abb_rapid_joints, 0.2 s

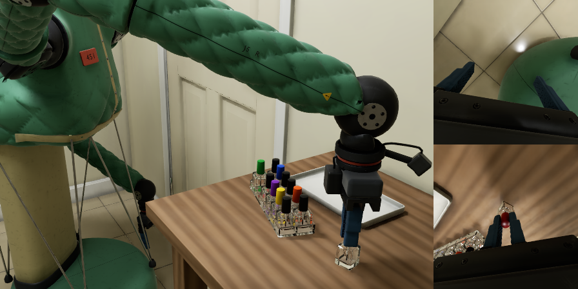R joints -55 134 29 77 123 -65 0, 871 -567 875, 0 0 -100, 19 -98 0, 15. L joints -44 13 -10 113 0 -58 4, 192 238 243, 16 -1 -99, -21 -98 -2, 110. Torso joints 532. Camera 828 -1219 1282, -23 90 -38, 97 25 -1
T_ROB_R: MoveAbsJ [-54.9,134.1,28.7,77.1,123.5,-65.4,-0.2], vmax, fine, tool0;
T_ROB_R: g_MoveTo 14.6;
T_ROB_L: MoveAbsJ [-44.3,13.1,-10.1,112.7,0.4,-57.6,4.1], vmax, fine, tool0;
T_ROB_L: g_MoveTo 110.0;
Set_torso [531.6];

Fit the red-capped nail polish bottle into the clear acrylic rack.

T_ROB_R: MoveAbsJ [-54.0,134.2,28.8,77.1,123.6,-66.3,-0.2], vmax, fine, tool0;
T_ROB_R: g_MoveTo 0.0;
